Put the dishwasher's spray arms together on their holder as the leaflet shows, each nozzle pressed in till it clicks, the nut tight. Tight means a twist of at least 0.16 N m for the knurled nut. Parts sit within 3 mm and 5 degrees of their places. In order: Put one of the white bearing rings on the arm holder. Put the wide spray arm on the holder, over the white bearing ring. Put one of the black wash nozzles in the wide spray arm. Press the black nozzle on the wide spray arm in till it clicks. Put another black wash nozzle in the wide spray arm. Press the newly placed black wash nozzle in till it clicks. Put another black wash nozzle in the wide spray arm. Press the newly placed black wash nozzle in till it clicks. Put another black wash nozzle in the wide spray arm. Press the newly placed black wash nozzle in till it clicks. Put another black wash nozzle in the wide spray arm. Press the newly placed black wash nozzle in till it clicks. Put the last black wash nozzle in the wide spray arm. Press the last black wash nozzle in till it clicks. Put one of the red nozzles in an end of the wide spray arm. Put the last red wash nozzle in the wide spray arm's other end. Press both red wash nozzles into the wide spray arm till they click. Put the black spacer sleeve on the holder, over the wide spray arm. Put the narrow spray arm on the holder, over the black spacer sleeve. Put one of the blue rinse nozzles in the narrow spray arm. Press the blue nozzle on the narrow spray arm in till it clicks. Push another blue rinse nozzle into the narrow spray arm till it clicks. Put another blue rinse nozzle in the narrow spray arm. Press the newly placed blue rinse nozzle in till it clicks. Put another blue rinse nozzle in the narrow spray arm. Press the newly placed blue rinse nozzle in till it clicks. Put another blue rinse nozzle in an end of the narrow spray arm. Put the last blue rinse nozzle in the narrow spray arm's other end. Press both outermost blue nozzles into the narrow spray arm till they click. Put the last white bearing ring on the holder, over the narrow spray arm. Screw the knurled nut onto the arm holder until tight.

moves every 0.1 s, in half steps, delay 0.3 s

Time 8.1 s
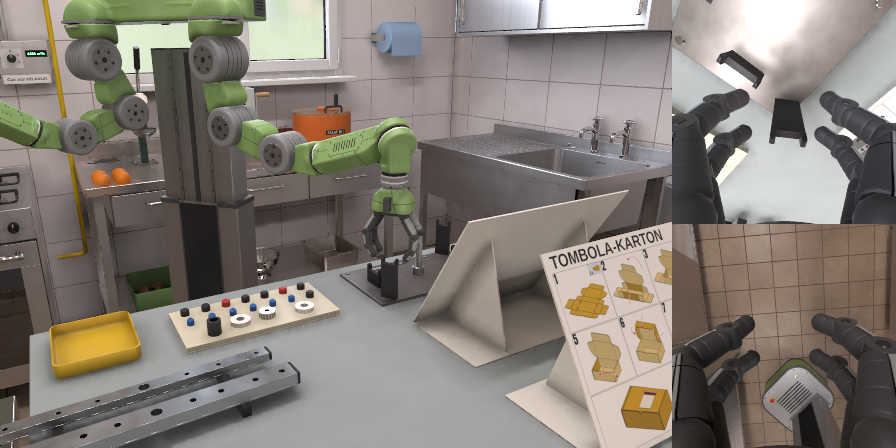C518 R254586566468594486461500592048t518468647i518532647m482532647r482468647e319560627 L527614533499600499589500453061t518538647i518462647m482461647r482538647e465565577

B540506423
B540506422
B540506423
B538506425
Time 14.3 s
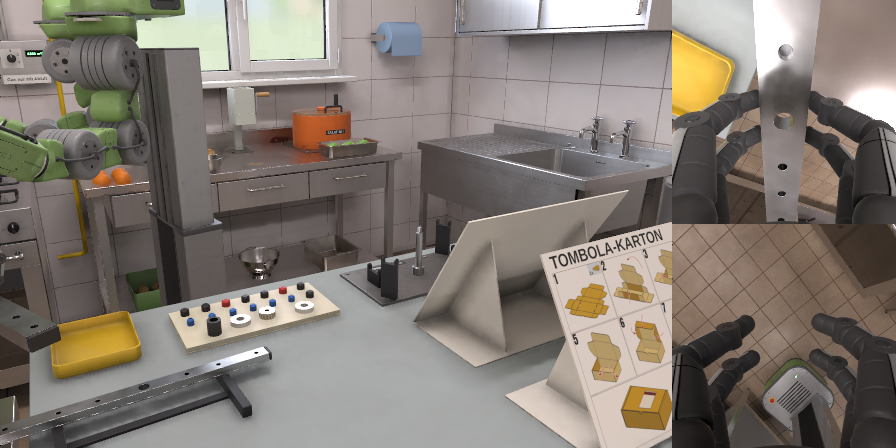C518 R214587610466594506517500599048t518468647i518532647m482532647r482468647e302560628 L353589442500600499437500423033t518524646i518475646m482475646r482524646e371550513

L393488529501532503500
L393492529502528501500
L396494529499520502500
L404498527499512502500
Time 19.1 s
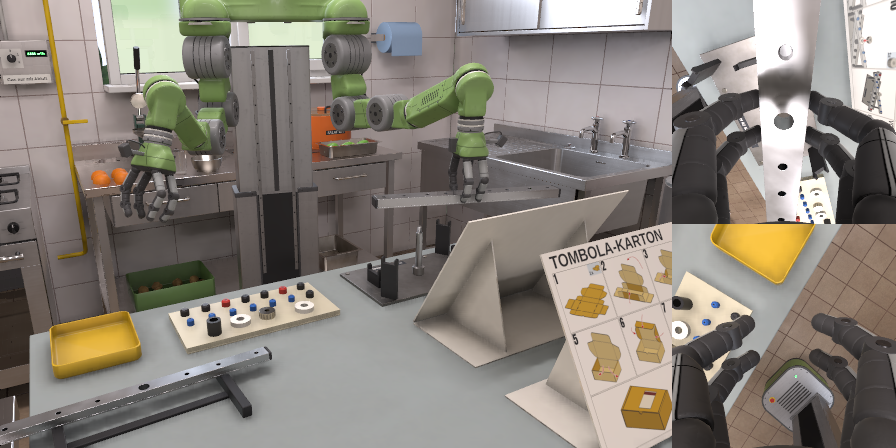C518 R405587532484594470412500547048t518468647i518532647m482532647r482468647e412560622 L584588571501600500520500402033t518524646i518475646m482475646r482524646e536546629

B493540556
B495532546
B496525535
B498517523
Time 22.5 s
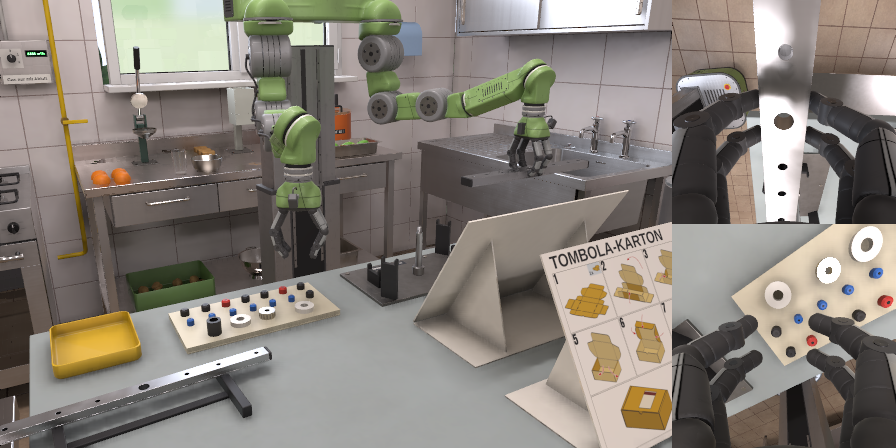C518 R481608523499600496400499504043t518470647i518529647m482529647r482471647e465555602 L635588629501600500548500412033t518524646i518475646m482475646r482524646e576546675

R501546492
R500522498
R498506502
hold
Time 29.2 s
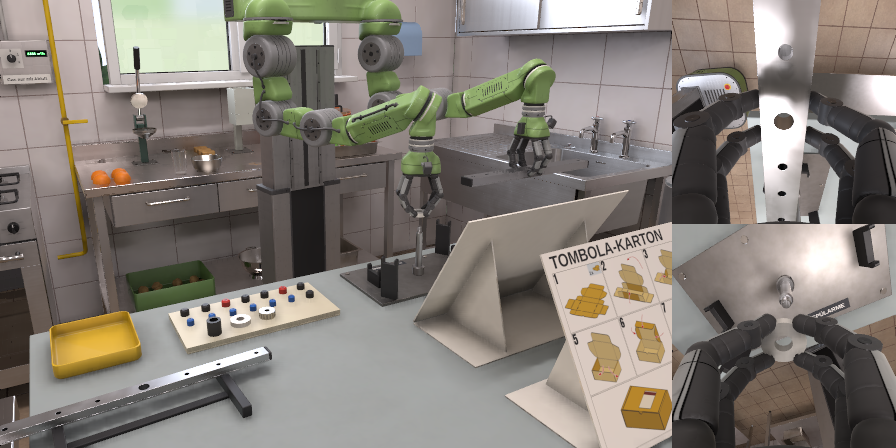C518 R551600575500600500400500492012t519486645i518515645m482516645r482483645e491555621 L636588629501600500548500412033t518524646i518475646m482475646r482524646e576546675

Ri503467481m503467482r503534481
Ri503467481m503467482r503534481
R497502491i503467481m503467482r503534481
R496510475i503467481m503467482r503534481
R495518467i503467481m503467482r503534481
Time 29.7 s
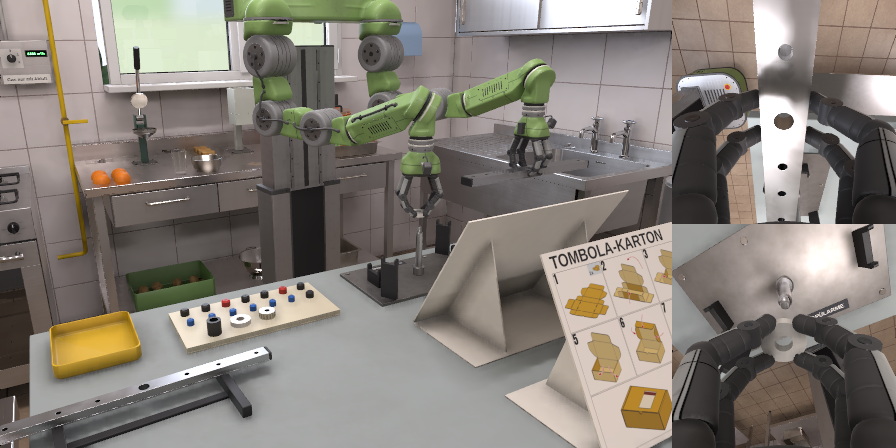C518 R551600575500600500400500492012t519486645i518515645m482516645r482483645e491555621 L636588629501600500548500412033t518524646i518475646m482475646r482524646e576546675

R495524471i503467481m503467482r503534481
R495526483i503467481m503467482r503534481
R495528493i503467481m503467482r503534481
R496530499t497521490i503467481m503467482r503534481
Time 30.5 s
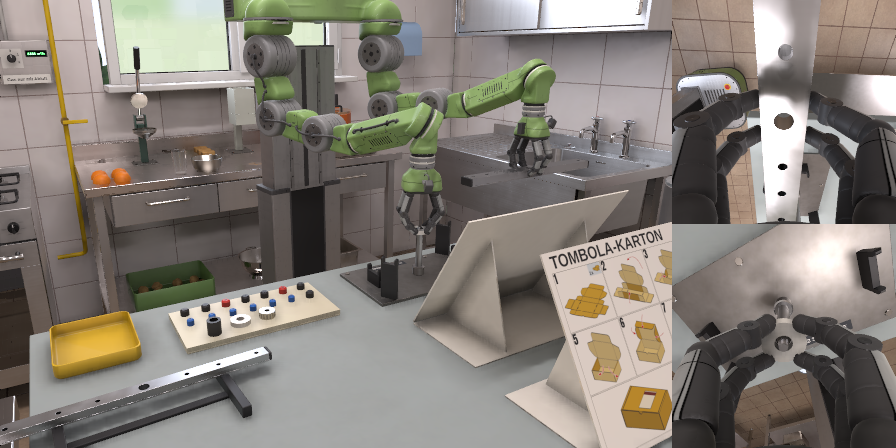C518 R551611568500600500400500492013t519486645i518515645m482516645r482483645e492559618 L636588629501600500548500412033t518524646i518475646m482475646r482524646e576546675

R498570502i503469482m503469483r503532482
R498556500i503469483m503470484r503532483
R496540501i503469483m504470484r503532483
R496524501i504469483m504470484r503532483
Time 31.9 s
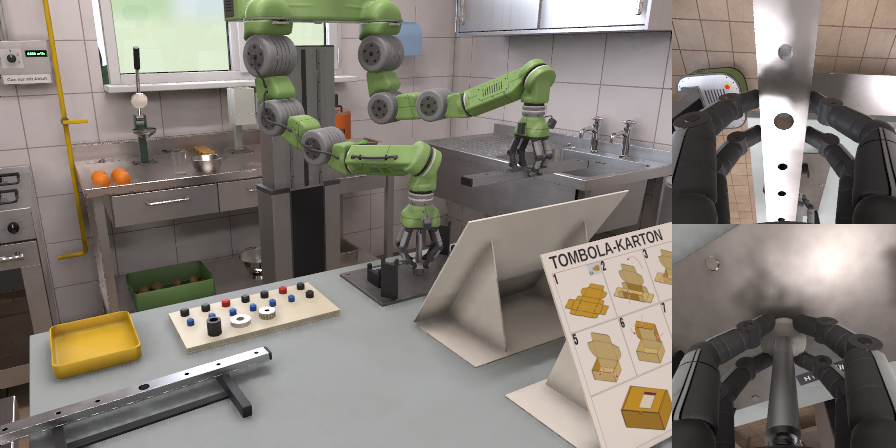C518 R551631568500600500400500492014t520485646i518516646m482517646r482482645e492567618 L636588629501600500548500412033t518524646i518475646m482475646r482524646e576546675

R498436500t499489500i500510500m500509500r500491500 L446486473
R496410501t499486500i500514500m500512500r500487500 L423484463e463490492
R490394498498502500500t499490500i500510500m500509500r500491500 L410486456e457492491
R481388491496504499500i500504501m500503501r500498501 L403488451e460498487
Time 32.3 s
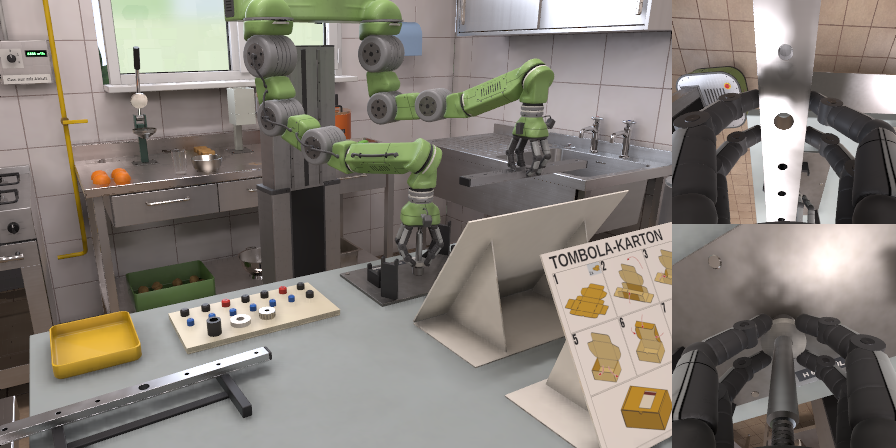C518 R551626568500600500400500492021t519482646i518519646m482520646r482479646e492565618 L632587627501600500548500412033t518524646i518475646m482475646r482524646e573546674

R463398478494506501500t500500501 L403492449e462504485
R446412462490508500500 L405494449500502502500e464502484
R429430450486510502500 L403496447
R417444441486512502500 L403498449
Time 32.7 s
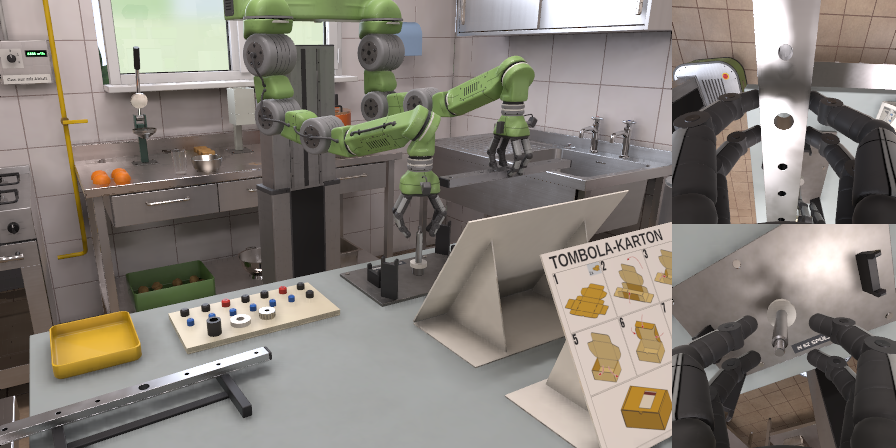C518 R549604567501600498400501493044t518470646i518530647m482530646r482469646e490556618 L613585617501600500548500412033t518524646i518475646m482475646r482524646e563546672

R411456438486512502500 L405500449
R407466438486512502500 L405502449
R407474438486512502500 L405502451e469500477
R407480436486510502500 L405504451e470496475
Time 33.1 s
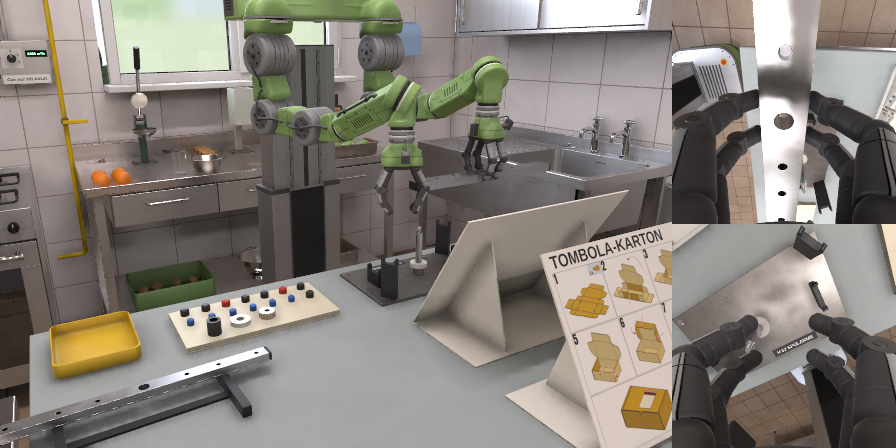C518 R534591555501599488400501501043t518470647i518529647m482529647r482471647e483553617 L594585606501600500547500412033t518524646i518475646m482475646r482524646e556547669

R407486436485510504500 L407506452e470494473
R407490436485510504500 L407510452e470498471
R407494436488510502500e472498485 L407512452
R407498436488508502500e473498481 L407512452498502502500e483502479
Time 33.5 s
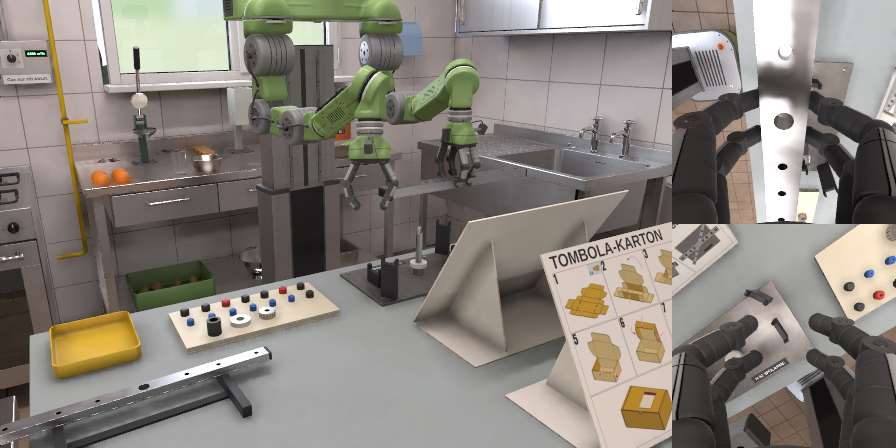C518 R517586543499598479400501508043t518470647i518529647m482529647r482471647e477553616 L576586596501600500547500412033t518524646i518475646m482475646r482524646e551547665

R409500436489508502500 L411512452
R413506441491506503500 L414518455
R425506449493504503500 L429514462
R446506462496502501500 L449512475
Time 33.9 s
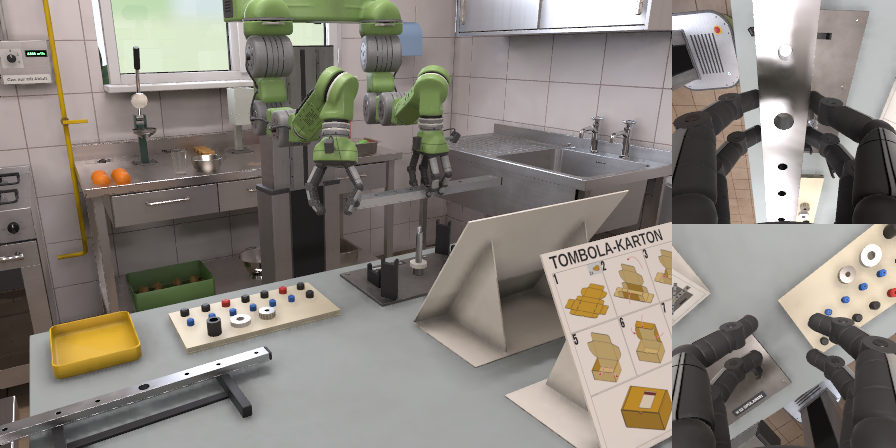C518 R497585528496595470401501515043t518470647i518529647m482529647r482471647e471554613 L556590585500600500547500411033t518524646i518475646m482475646r482524646e544547659

R469502481 L472506487
R489498496
hold
hold
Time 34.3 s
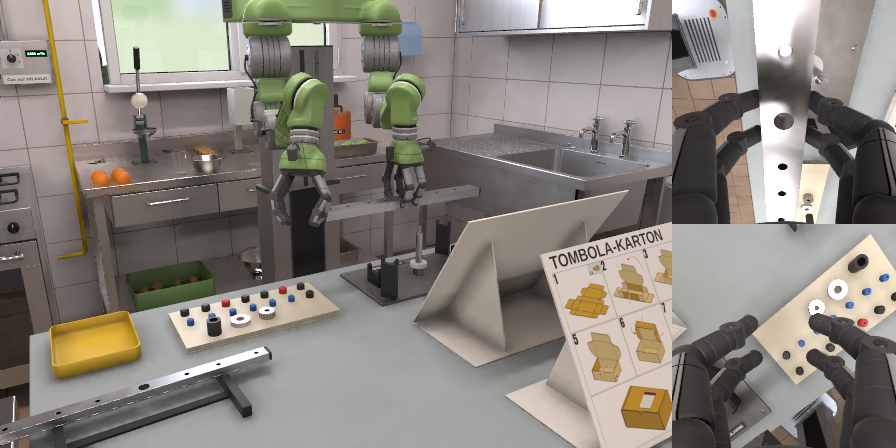C518 R481587516494594467402500518043t518470647i518529647m482529647r482471647e466554607 L541594576500600500546500411033t518524646i518475646m482475646r482524646e538548652

hold
L500496502
R500500502
R501500504
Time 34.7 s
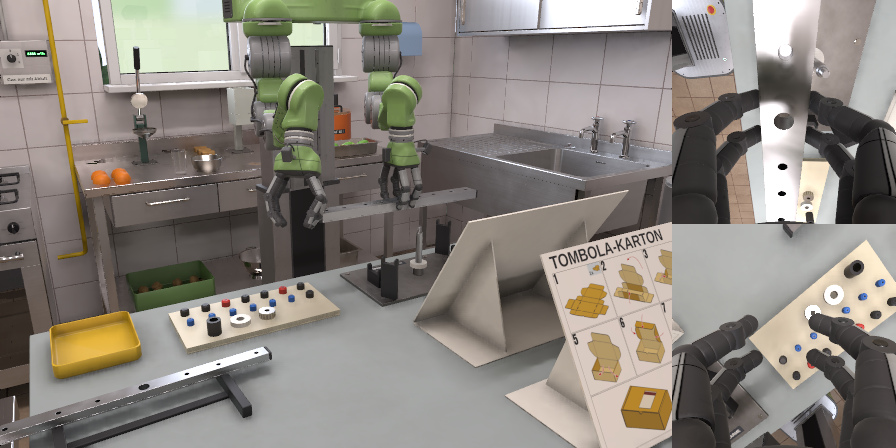C518 R479587515494594466402500518043t518470647i518529647m482529647r482471647e466555607 L540594576500600500546500411033t518524646i518475646m482475646r482524646e538549652

hold
R503496507
hold
hold
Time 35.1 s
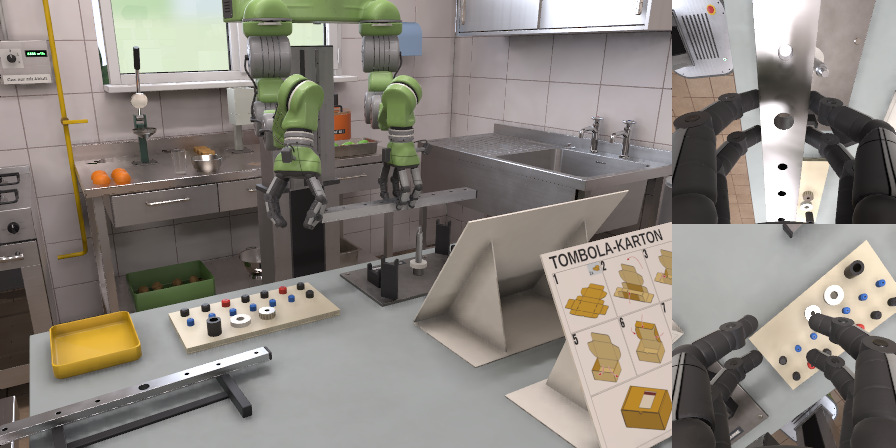C518 R479587515494594467402500518043t518470647i518529647m482529647r482471647e466555607 L539594575500600500546500411033t518524646i518475646m482475646r482524646e538549651

L517506493
L534516481
L547522473502500500500
L551526472
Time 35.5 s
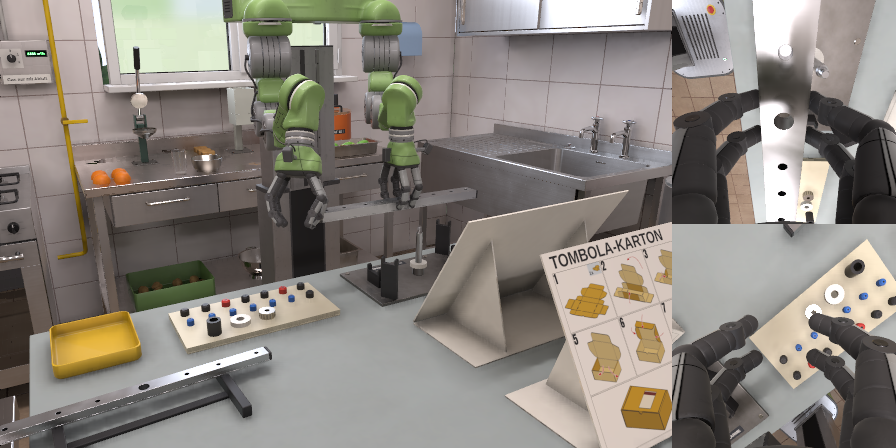C518 R480587515494594466402500518043t518470647i518529647m482529647r482471647e466555607 L539594576500600500546500411033t518524646i518475646m482475646r482524646e538549652

L540528480
L522530491
L508528501
L501532504i500540479r500461480
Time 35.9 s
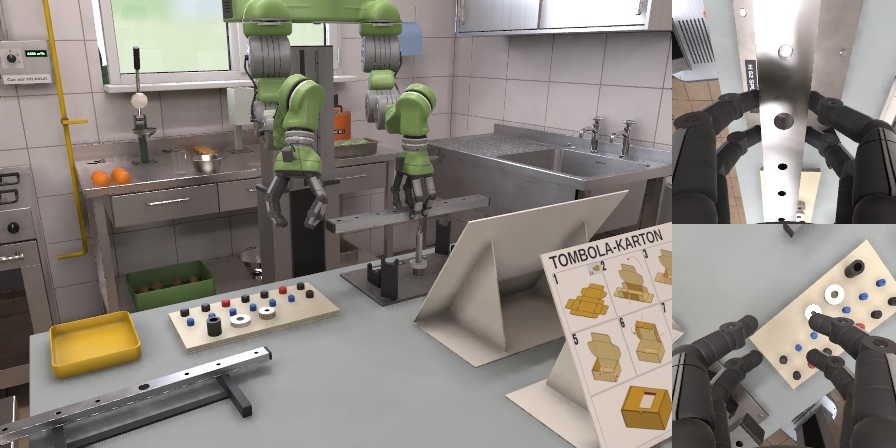C518 R480587515494594466402500518043t518470647i518529647m482529647r482471647e466555607 L548599570500600501546501411033t518524646i518475646m482475646r482524646e541548646

L499538504
L499546504
L501558506
L501562504
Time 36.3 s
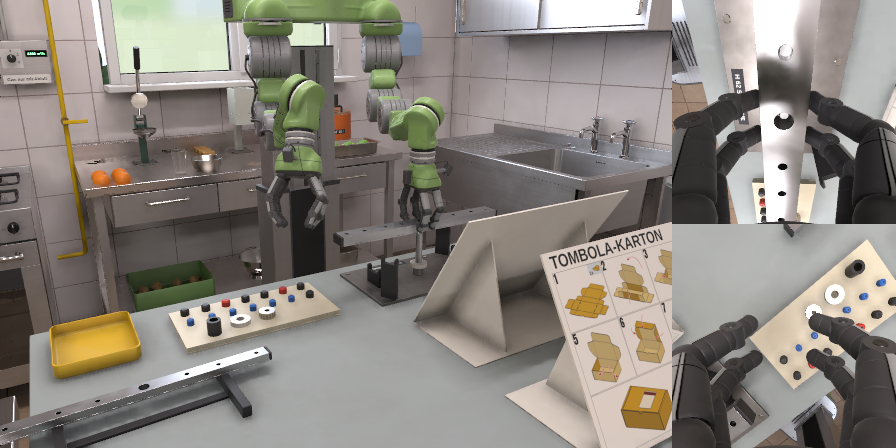C518 R480587515494594466402500518043t518470647i518529647m482529647r482471647e466555607 L551607568500600501546501411033t518524646i518475646m482475646r482524646e543551645

L501552504
L501536504
L501526504
L501524506
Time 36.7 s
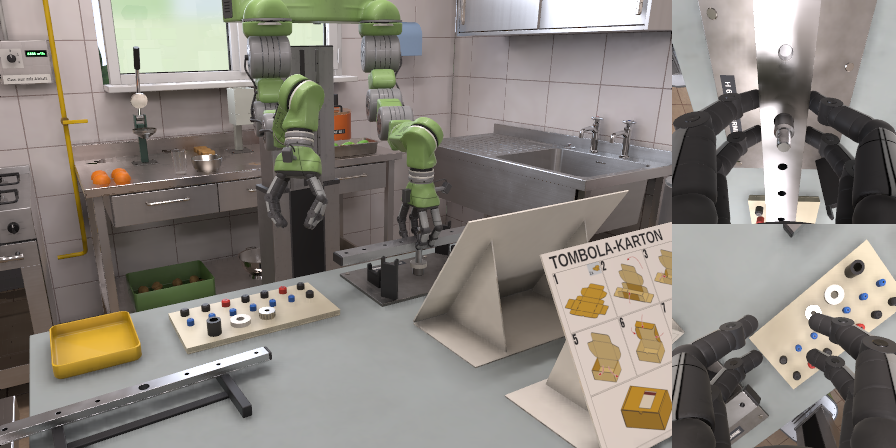C518 R480587515494594467402500518043t518470647i518529647m482529647r482471647e466555607 L551621568500600501546501411033t518524646i518475646m482475646r482525646e543557645

L501514504
hold
hold
hold
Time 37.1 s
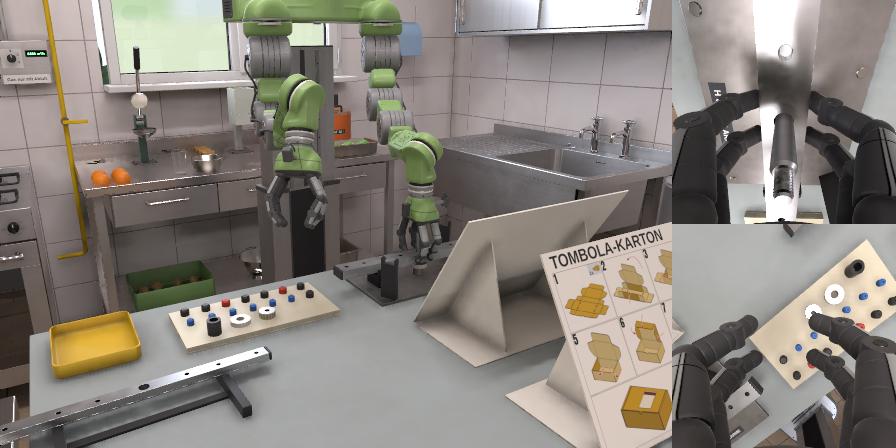C518 R480587515494594466402500518043t518470647i518529647m482529647r482471647e466555607 L551627568500600501546501411033t518524646i518475646m482475646r482525646e543559645

R505504519496500501500t500504499i500495499m500496499r500504499 L501500504500498500500t500485495i500522492m500521493r500479492
R508516534491500503500t500513496i500482495m500483495r500517495 Lt500500499i500501500m500501500r500499500
R511540542488500502500t500504499i500495499m500495499r500505499 Lt500501500i500499500m500499500r500501500
R511562542486500502500t500511497i500484495m500484495r500516495 L503496507t500501500i500499500m500499500r500501500
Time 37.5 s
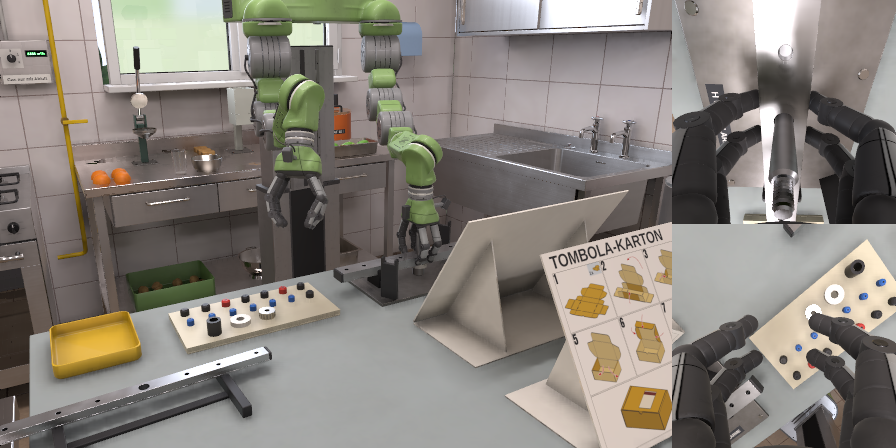C518 R480587515494594466402500518043t518470647i518529647m482529647r482471647e466555607 L551627568500600501546501411033t518524646i518475646m482475646r482524646e543559645

R511580540485500504500t500495502i500508502m500507502r500493502 L510484510t500501500i500499500m500499500r500501500
R510586536487500504500 L522466516t500502500i500498500m500498500r500501500
R511590532489500502500 L537444522t500508500i500491500m500491500r500508500
R507590528492500501500 L548430530500502498500t500510500i500491500m500491500r500510500
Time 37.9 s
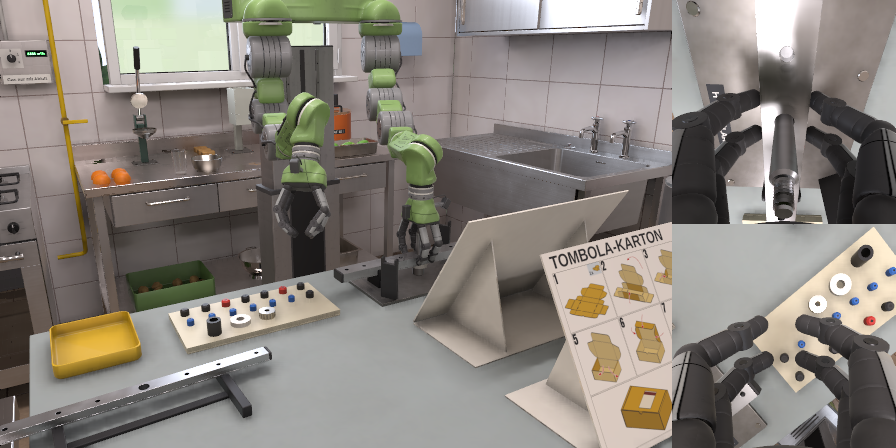C518 R482599524492590457402500518018t518481644i518515644m482516643r482484643e464567622 L552626569500600501547501412039t518528646i518473647m482473647r482527647e543559645

R506586523494500499500 L556430540503508496500t500507500r500508500
R505578519496500499500 L561438549505516493500
R504560515 L569454558506522489500r500501500
R502540511 L574472567506524489500
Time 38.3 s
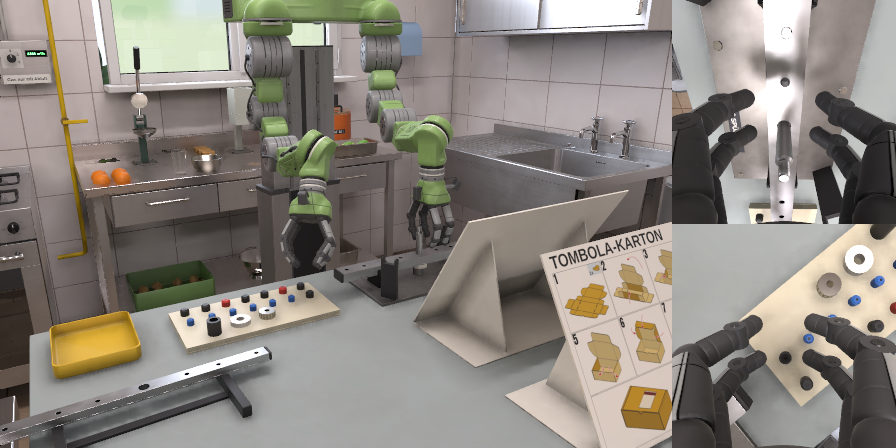C518 R484616529491587452402500518036t518474647i518526646m482525646r482475646e462574630 L559615573501600500546500411055t518536646i518465647m482465647r482535647e545558649

R501518506 L579484572506524489500
L579488572506524487500
L581490574504524487500
L581492574504522489500
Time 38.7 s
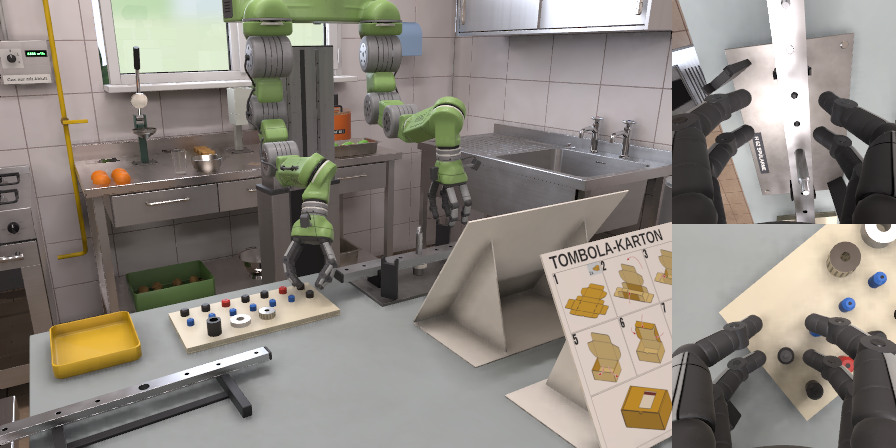C518 R484628531491587451402500518036t518474647i518526646m482526646r482474646e461578634 L576606587509600502529499404058t518537646i518464647m482464647r482537647e550556660

L579494572504520489500
L579496572504520489500
L579496574502520488500
L579496574502520488500
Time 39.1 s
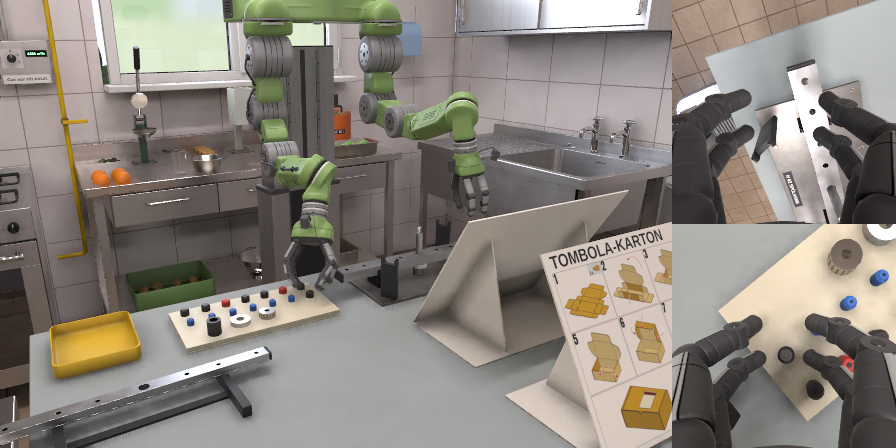C518 R484628531491587451402500518036t518474647i518526646m482526646r482474646e461578634 L593605602518598502514499401058t518537646i518464647m482464647r482537647e552558671

L579498572502518490500
L579500572502518490500
L579502572500516490500
L577502572500516490500
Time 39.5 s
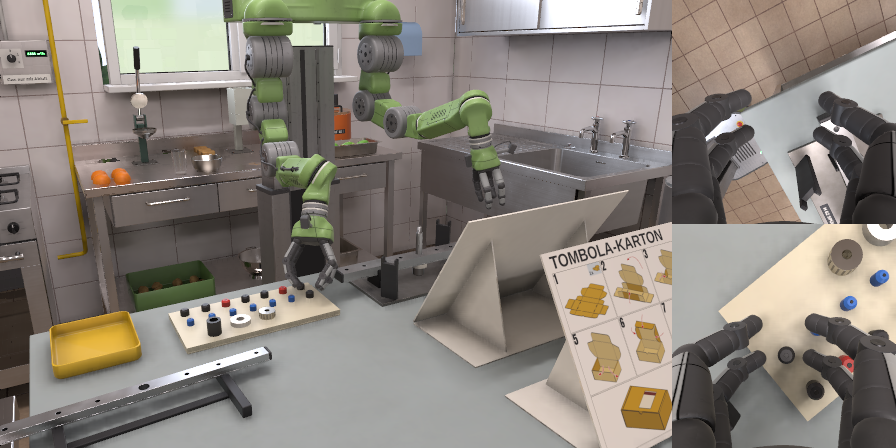C518 R484628531491587451402500518036t518474647i518526646m482526646r482474646e461578634 L608604616524597500500500400058t518537646i518464647m482464647r482537647e553560678

L577504572500514490500
L577504572499512492500
L573506569499510494500
L569506562
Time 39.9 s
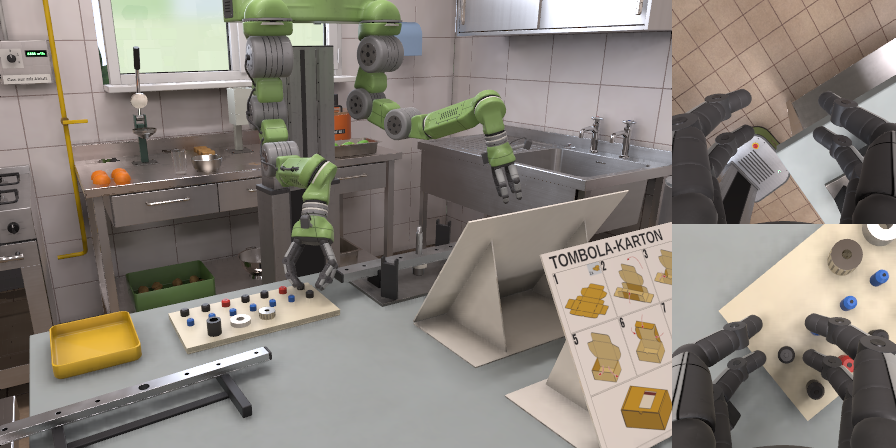C518 R484628531491587451402500518036t518474647i518526646m482526646r482474646e461578634 L626605630530595496488500401058t518537646i518464647m482464647r482537647e554562686

L553508549500502498500
L535506534
L515502517
L503498507500500498500
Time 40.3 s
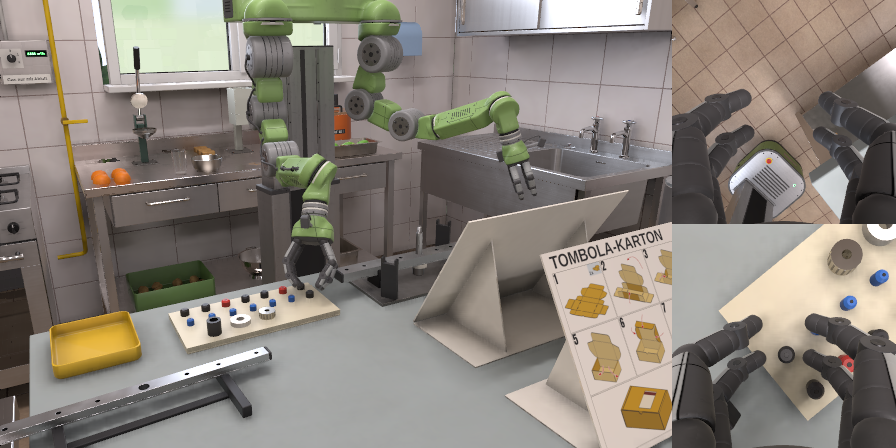C518 R484628531491587451402500518036t518474647i518526646m482526646r482474646e461578634 L642606645533594494482500402058t518537646i518464647m482464647r482537647e559563691

hold
hold
hold
hold
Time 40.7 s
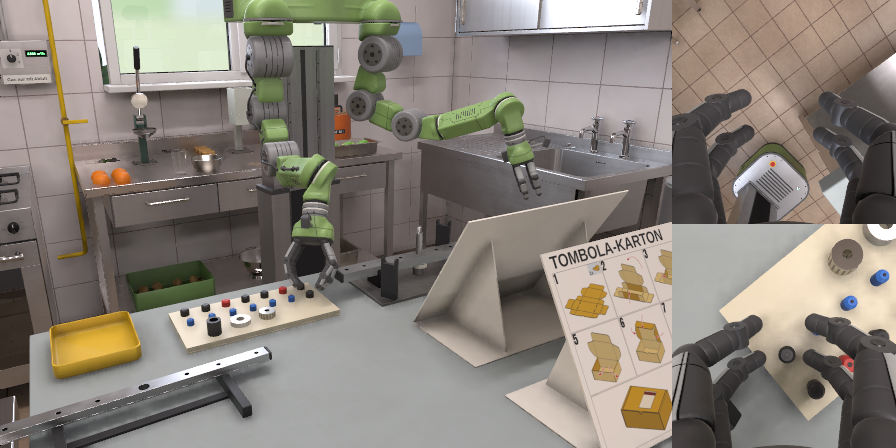C518 R485628531491587451402500518036t518474647i518526646m482526646r482474646e461578634 L645607647533594494482500402058t518537646i518464647m482464647r482537647e559563691

R498508502t500505500i500496500m500496500r500504500
R496516501
R496518501t500505500i500496500
R496512501t500505500i500496500m500496500r500504500
R498506502t500505500i500496500m500496500
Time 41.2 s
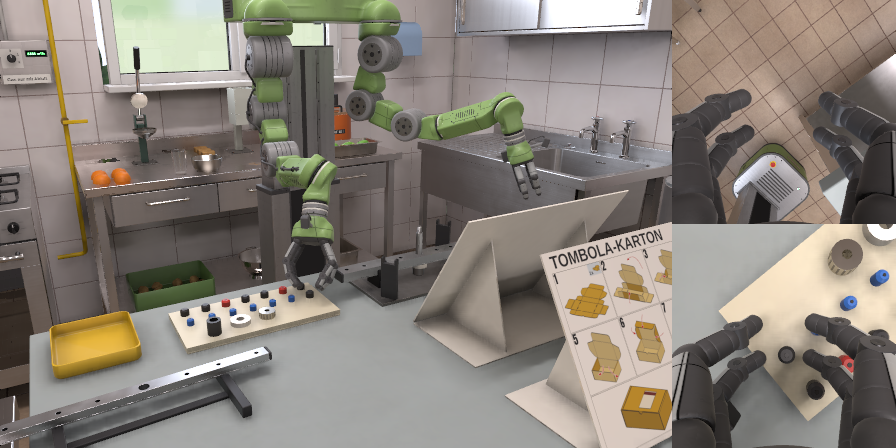C518 R484629531491587451402500518032t518477647i518524646m482524646r482476646e461579634 L645607647533594494482500402058t518537646i518464647m482464647r482537647e559563691

Rt500505500i500496500r500504500
R500500502t500505500i500496500m500496500r500504500
Rt500505500i500496500m500496500
R498502502t500505500i500496500r500504500
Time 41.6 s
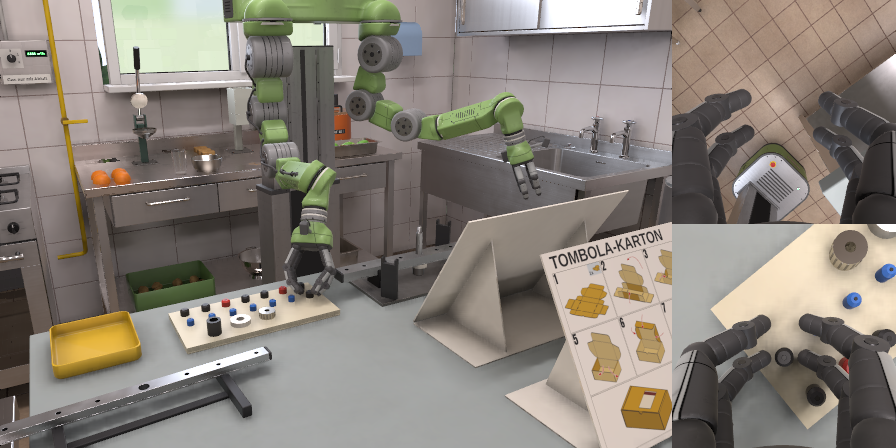C518 R484632531491587451402500518022t518482647i518520646m482520646r482480646e461579634 L644607647533594494482500402058t518537646i518464647m482464647r482537647e559563691

Rt500505500i500496500m500496500r500504500
R498502502t500505500i500496500m500501500r500499500
Rt500505500i500496500
Rt500504500i500496500m500501500
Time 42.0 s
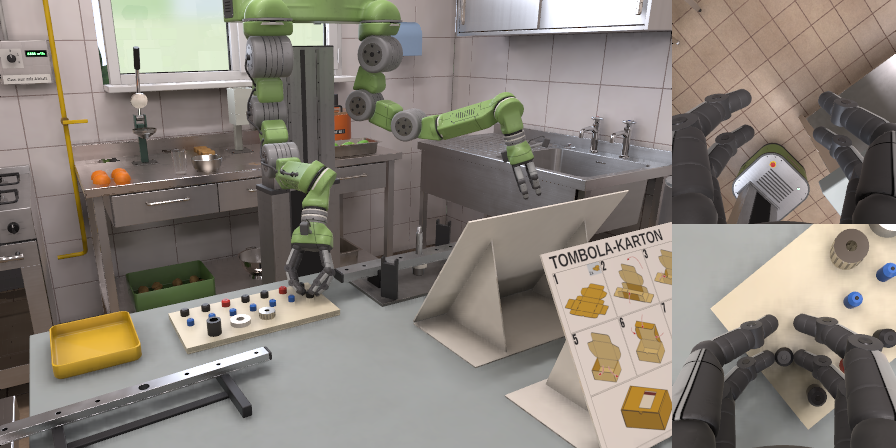C518 R484632531491587451402500518011t518489647i518516646m482516646r482483646e461579634 L644607647533594494482500402058t518537646i518464647m482464647r482537647e559563691

Ri500496500
Ri500496500
R500496502i500495500
R502482500i500495500
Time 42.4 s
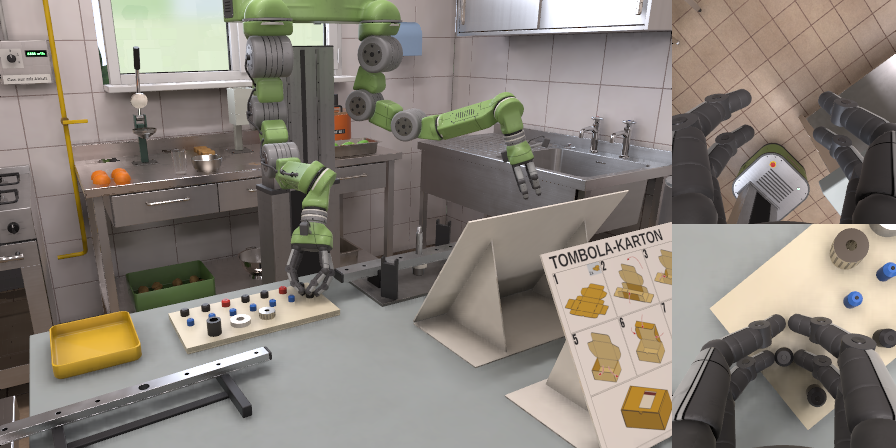C518 R484632531491587451402500518000t518495647i518510647m482516646r482483646e461579634 L644607647533594494482500402058t518537646i518464647m482464647r482537647e559563691

R505464495t500504498i500495498m500496499r500504499
R521448485t500505498i500495497m500495499r500505499
R542438477
R563436478500498500500m500496499
R578436485
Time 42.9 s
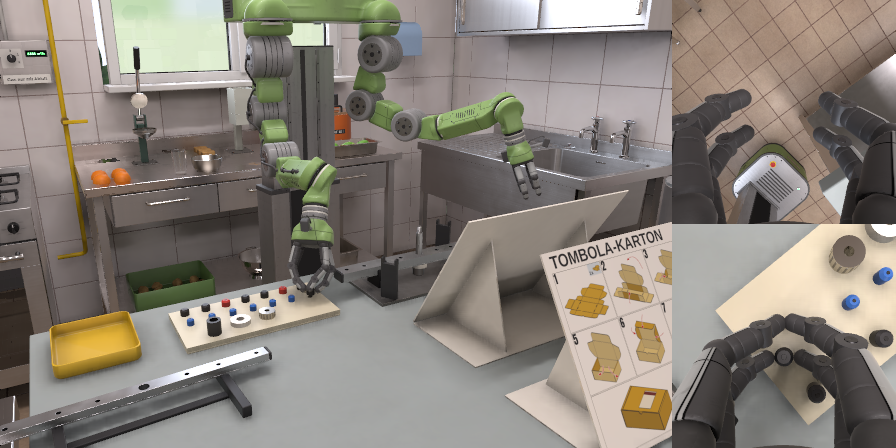C518 R484629531491587451402500518000t518495647i518508647m482516646r482483646e461578633 L644607647533594494482500402058t518537646i518464647m482464647r482537647e559563691

R585440498500498500500
R592446509500498500500
R594456520500498500500i500495498
R595462526500498500500t500503499
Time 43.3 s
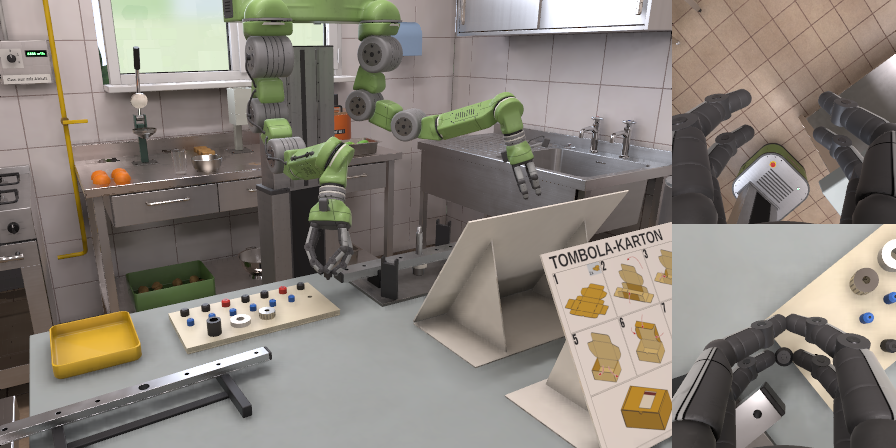C518 R497616526492587451401500517000t518496647i518508647m482515646r482484646e467574625 L644607647533594494482500402058t518537646i518464647m482464647r482537647e559563691

R594468532500496500500
R595474538t500503498i500496498
R594480544
R593484548500498498500
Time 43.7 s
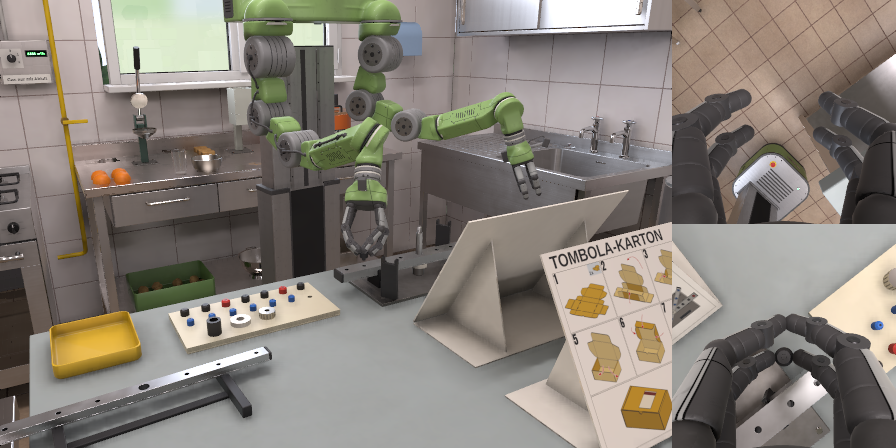C518 R517606530492586450401500516000t518496647i518508647m482515646r482484646e477568621 L645607647533594494482500402058t518537646i518464647m482464647r482537647e559563691

R590488554500496498500
R588492557t500502499
R585496559500496500500
R585500563
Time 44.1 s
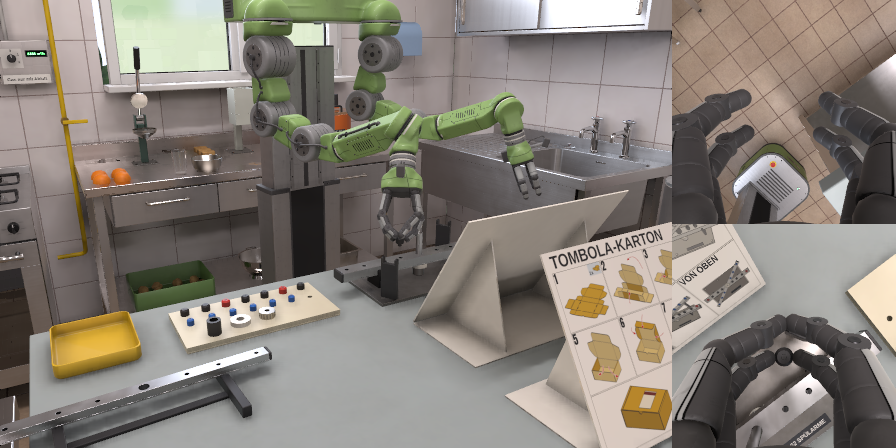C518 R540602540493586450401500514000t518496646i518509646m482515646r482484646e489564621 L645607647533594494482500402058t518537646i518464647m482464647r482537647e559563691

R580504566
R578508568502498498500
R575514572500496498500
R570518577
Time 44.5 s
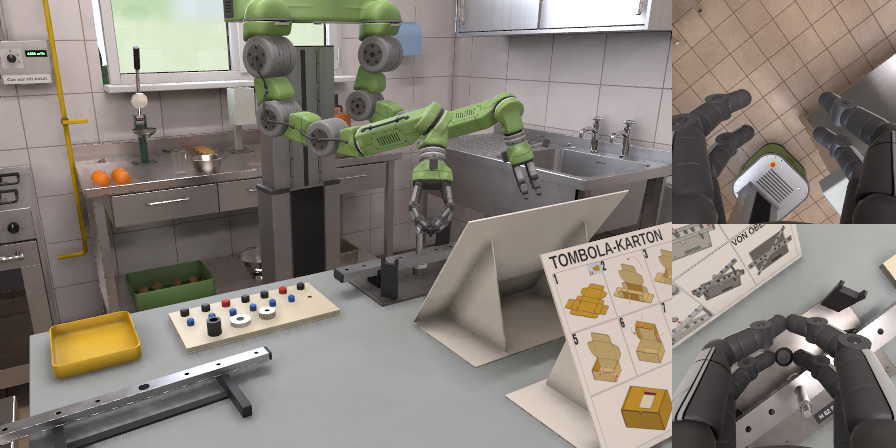C518 R559601553493586450401499512000t518496646i518508646m482515646r482484646e499560624 L645607647533594494482500402058t518537646i518464647m482464647r482537647e559563691

R564524580500498498500
R557528581
R545534581
R534536577
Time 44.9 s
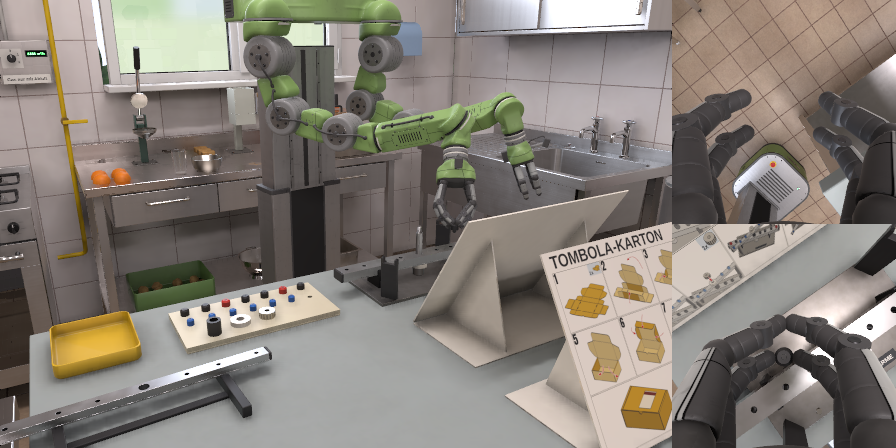C518 R575605568494586450401500511000t518496646i518508646m482515646r482484646e508558629 L645607647533594494482500402058t518537646i518464647m482464647r482537647e559563691

R522530561
R511522540
R505510521
R499504508502498500500
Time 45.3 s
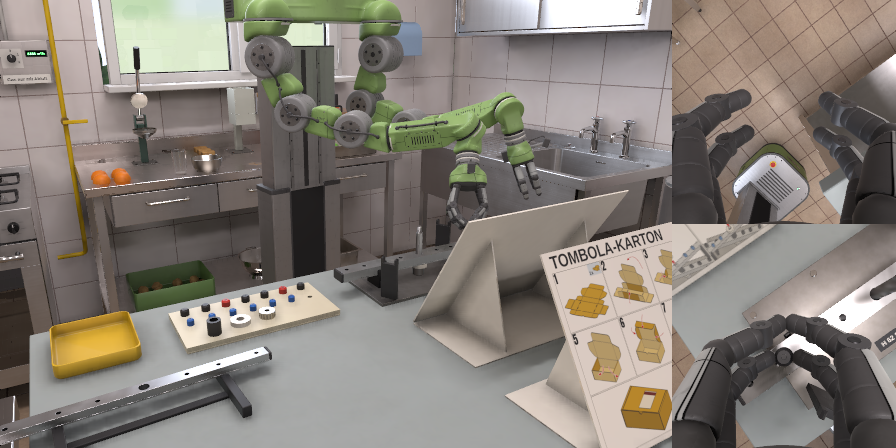C518 R584612583494586450401500511000t518496646i518508646m482515646r482484646e513558634 L645607647533594494482500402058t518537646i518464647m482464647r482537647e559563691

hold
hold
hold
hold
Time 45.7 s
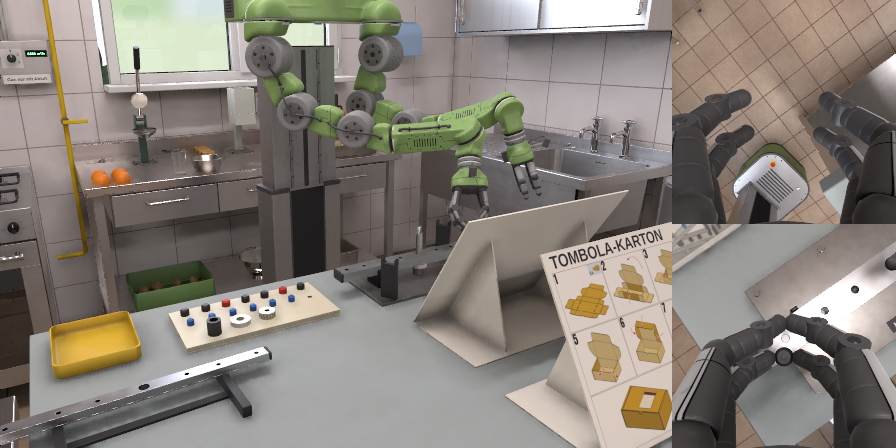C518 R587615589495586450400500510000t518496646i518508646m482515646r482484646e514558637 L645607647533594494482500402058t518537646i518464647m482464647r482537647e559563691

R494496499i500497499
hold
hold
hold
R495502491
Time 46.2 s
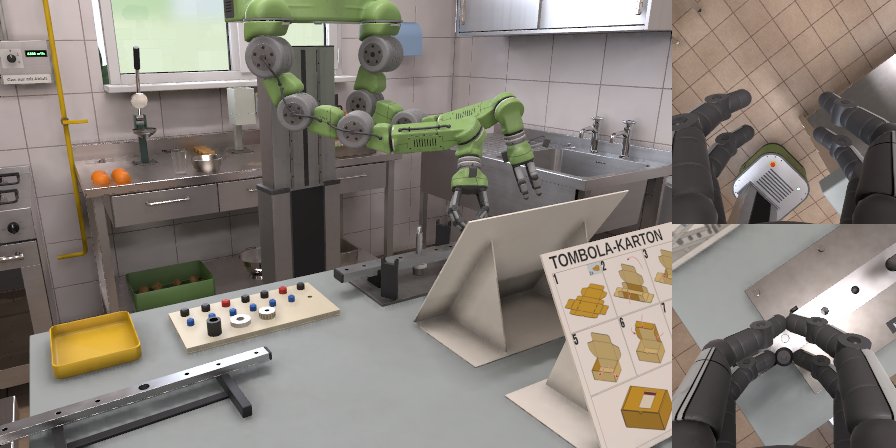C518 R586615588495587450400499510000t518496646i518509646m482515646r482484646e514558636 L645607647533594494482500402058t518537646i518464647m482464647r482537647e559563691

R493504481
R493508481
R494510485
R495510491
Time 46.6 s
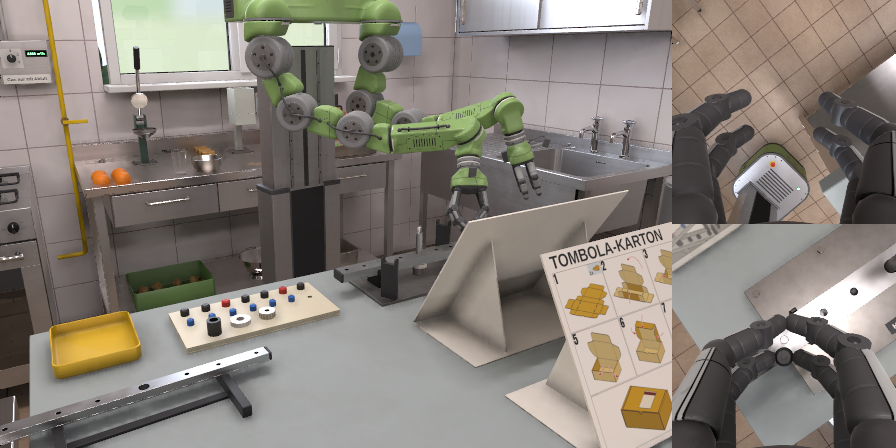C518 R586615587495587450400499510000t518496646i518509646m482515646r482484646e514559636 L645607647533594494482500402058t518537646i518464647m482464647r482537647e559563691

R497508495
R498506500
R498506502
R496506501
